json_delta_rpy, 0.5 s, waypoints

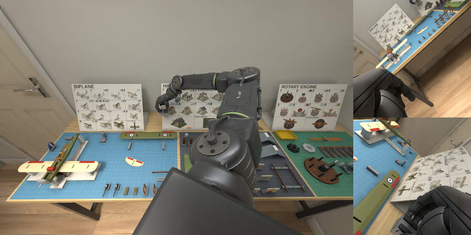R 431 -534 966, 0 0 -100, 92 40 0, 18, tips 13 24 105, 20 55 105, 5 55 105, -9 35 47, -18 35 43. L 302 451 1042, -1 0 -100, -50 87 0, 22, tips 12 -15 104, 13 -64 105, 5 -37 62, -8 -34 55, -18 -33 50. Base. Head -62 43. Camera 95 -69 1448, 34 -64 -69, -88 -47 0

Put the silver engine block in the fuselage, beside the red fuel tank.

{"right": {"position": {"x": -2.6, "y": -3.3, "z": -0.8}, "rotation": {"roll": 0.2, "pitch": -0.2, "yaw": 0.0}, "grip": 0.04, "thumb": {"thumb_x": 0.3, "thumb_y": 8.5, "thumb_z": -2.4}, "index": {"index_x": -0.9, "index_y": -4.3, "index_z": -1.0}, "middle": {"middle_x": 0.6, "middle_y": -3.7, "middle_z": -1.5}, "ring": {"ring_x": -0.2, "ring_y": 0.2, "ring_z": -0.1}, "little": {"little_x": 0.4, "little_y": 0.0, "little_z": -0.1}}, "left": {"position": {"x": -2.8, "y": -3.5, "z": 2.4}, "rotation": {"roll": 0.2, "pitch": -0.1, "yaw": 0.0}, "thumb": {"thumb_x": 0.1, "thumb_y": 0.1, "thumb_z": 0.0}, "index": {"index_x": 0.0, "index_y": 0.1, "index_z": 0.0}, "middle": {"middle_x": 0.0, "middle_y": -0.1, "middle_z": 0.2}, "ring": {"ring_x": 0.0, "ring_y": 0.0, "ring_z": 0.1}, "little": {"little_x": -0.1, "little_y": -0.2, "little_z": -0.8}}, "base": {"forward": 8.0, "left": 6.0, "turn_left": 0.5}, "head": {"pan": 0.1, "tilt": 0.0}}
